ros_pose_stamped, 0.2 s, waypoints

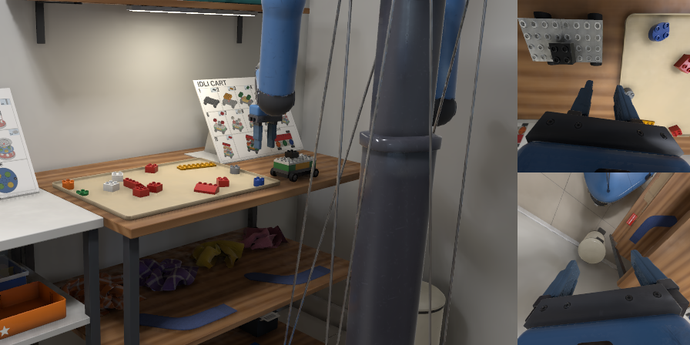R 325 -304 115, 0 0 -100, 34 94 0, 94. L 475 92 99, 0 0 -100, -25 97 0, 39. Base. Camera -1282 786 487, 90 -35 -25, -35 -94 4
right_pose: {position: {x: 0.3252, y: -0.3036, z: 0.1151}, orientation: {x: -0.171, y: -0.985, z: -0.001, w: 0.001}}
right_gripper: {position: 0.0940}
left_pose: {position: {x: 0.4751, y: 0.0924, z: 0.0991}, orientation: {x: 0.124, y: -0.992, z: -0.001, w: 0.002}}
left_gripper: {position: 0.0394}
base: {forward: 0.0000, left: 0.0000, turn_left: 0.000}

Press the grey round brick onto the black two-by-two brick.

right_pose: {position: {x: 0.3251, y: -0.3035, z: 0.1150}, orientation: {x: -0.171, y: -0.985, z: -0.001, w: 0.001}}
left_pose: {position: {x: 0.4897, y: 0.1427, z: 0.0708}, orientation: {x: 0.072, y: -0.997, z: -0.001, w: 0.002}}
left_gripper: {position: 0.0484}
